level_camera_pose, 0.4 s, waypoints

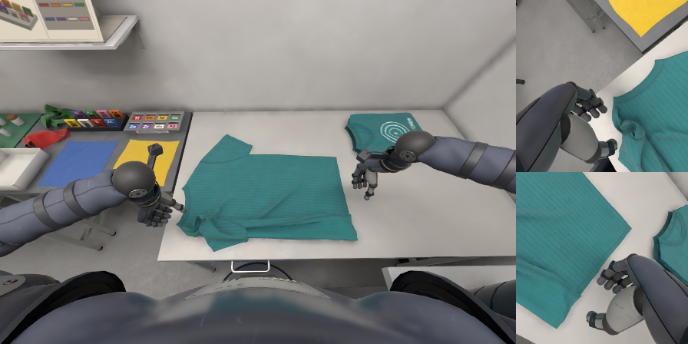R 338 552 274, 3 88 -47, -7 47 88, 44, tips 15 17 125, 21 76 125, 4 76 125, -12 77 122, -28 79 109. L -253 549 203, 44 90 -1, 90 -44 -3, 43, tips 15 -18 124, 21 -76 126, 4 -76 126, -13 -77 121, -27 -79 110. Base. Head 0 58. Camera 1533, 0 85 53, 100 0 0
R584638319503588453493547588044t500500500i500500500m500500500r500500500l500500500 L437637301544590499590456497043t500500500i500500500m500500500r500500500l500500500 B500500500 E500500

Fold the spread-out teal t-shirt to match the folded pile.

L446646297529595488584469455041t500498500i500502500m500502500r500502500l499502500
